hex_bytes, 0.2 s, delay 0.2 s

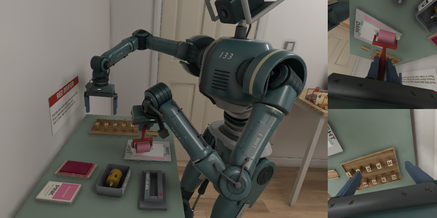R -248 411 971, 0 100 0, -100 0 4, 110. L -42 365 745, -20 76 62, -95 1 -31, 18. Base. Camera 520, 3 37 93, 100 -7 0

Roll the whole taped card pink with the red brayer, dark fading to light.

80080080080080080000080F6D58448D780C90EFFE800800800
